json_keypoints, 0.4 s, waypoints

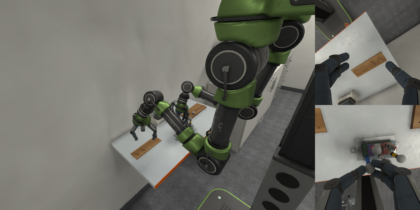R 434 -10 990, 0 -10 -99, 0 -99 10, 8, tips 0 -11 142, 12 15 145, -12 14 145. L 446 294 1061, 0 0 -100, 64 77 0, 76, tips 0 47 145, 12 -46 147, -12 -46 147. Base. Camera -68 627 1611, 65 -56 -51, -69 -72 -9
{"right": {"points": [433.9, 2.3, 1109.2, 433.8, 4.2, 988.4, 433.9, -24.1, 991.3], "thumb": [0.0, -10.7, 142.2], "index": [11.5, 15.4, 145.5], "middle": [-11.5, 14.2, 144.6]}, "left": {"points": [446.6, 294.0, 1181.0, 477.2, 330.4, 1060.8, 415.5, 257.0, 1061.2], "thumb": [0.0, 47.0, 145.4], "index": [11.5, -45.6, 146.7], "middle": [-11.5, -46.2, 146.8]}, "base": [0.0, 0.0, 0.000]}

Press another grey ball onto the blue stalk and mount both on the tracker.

{"right": {"points": [436.1, 0.2, 1114.2, 434.3, 4.6, 993.1, 434.5, -28.9, 996.6], "thumb": [0.0, -13.9, 142.6], "index": [11.5, 18.8, 145.7], "middle": [-11.5, 17.6, 144.8]}, "left": {"points": [449.8, 294.0, 1180.3, 480.3, 330.7, 1060.1, 418.2, 256.9, 1060.5], "thumb": [0.0, 47.8, 145.6], "index": [11.5, -46.3, 146.7], "middle": [-11.5, -46.3, 146.5]}, "base": [0.1, -0.1, 0.000]}
